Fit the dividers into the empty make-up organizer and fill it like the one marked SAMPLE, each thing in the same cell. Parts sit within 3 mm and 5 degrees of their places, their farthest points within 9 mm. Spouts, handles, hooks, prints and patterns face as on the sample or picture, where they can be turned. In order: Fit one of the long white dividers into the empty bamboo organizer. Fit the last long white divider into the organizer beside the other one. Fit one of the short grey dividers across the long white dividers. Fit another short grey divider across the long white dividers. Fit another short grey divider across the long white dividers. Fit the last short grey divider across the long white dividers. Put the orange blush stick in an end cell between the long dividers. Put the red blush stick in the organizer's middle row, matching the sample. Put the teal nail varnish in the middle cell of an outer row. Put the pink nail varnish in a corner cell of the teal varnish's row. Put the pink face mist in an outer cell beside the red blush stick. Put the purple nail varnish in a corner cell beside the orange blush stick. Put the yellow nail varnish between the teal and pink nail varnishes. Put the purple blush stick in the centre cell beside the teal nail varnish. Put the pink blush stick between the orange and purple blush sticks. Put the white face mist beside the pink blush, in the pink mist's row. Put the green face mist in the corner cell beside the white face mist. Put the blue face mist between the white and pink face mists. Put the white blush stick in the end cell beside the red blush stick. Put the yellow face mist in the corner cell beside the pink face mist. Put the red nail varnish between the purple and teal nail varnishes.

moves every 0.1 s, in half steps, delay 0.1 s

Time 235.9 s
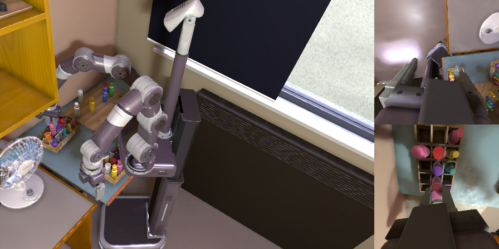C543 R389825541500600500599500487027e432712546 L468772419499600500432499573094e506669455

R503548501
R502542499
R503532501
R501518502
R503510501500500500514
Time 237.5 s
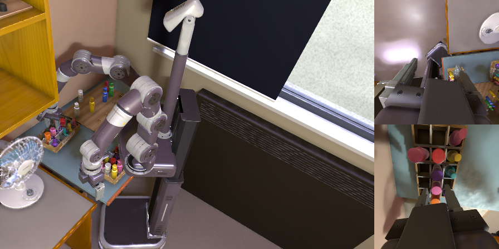C543 R390828543500600500599500487041e431716547 L468772419499600500432500573094e506669455

R537454595500500500497
R542480611
R542496615
R543502617
R545504616
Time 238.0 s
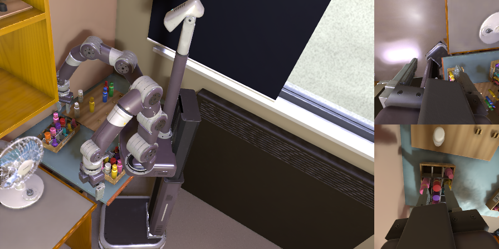C543 R399820569500600499599500487038e438705562 L468772419499600500432499573094e506669455

R539506606
R535510594
R527514568
R517516541
R509512518
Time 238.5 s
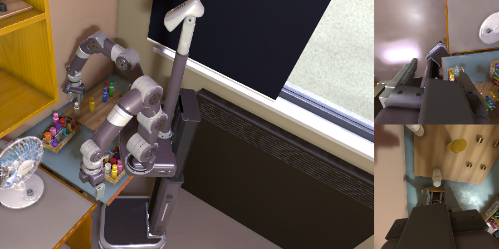C543 R407823592500600499599500487038e442706578 L468771419499600500432499573094e506669455

hold
hold
hold
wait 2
R502506499
R502516499
